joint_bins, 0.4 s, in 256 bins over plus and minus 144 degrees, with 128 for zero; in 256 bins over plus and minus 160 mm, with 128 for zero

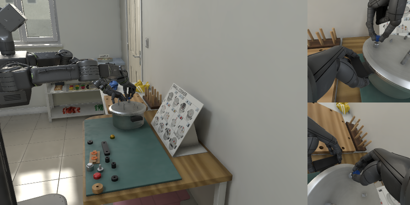R joints 95 17 -108 71 82 -43 31, 651 -6 151, 0 1 -100, 86 50 0, 6, tips 12 28 104, 20 45 105, 5 49 105, -8 36 47, -18 35 43. L joints 90 35 -118 89 44 -16 108, 610 54 90, 0 -64 -77, -100 -1 1, 60, tips 13 -10 104, 18 -83 105, 3 -83 105, -11 -79 102, -23 -79 90. Torso joints 712. Base. Camera 184 -1386 624, 40 86 -33, 91 -42 0

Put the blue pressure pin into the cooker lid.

128 128 128 128 127 128 128 19 128 119 130 129 131 128 128 134 130 128 128 128 128 128 128 128 128 128 128 128 128 128 148 129 130 129 128 128 128 128 128 128 128 127 128 128 128 128 128 128 128 128
